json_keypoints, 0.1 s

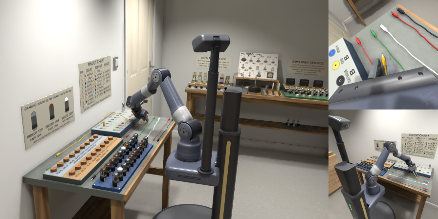R 441 -372 30, -26 -62 -73, -92 39 0, 18. Base. Camera -168 1675 767, 21 -93 -29, -97 -23 3
{"arm": {"points": [472.9, -297.5, 118.6, 458.7, -379.9, 30.4, 423.6, -365.0, 30.4]}, "base": [0.0, 0.0, 0.000]}

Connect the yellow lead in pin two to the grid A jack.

{"arm": {"points": [471.8, -300.5, 110.2, 457.8, -382.2, 21.6, 424.0, -368.0, 21.4]}}
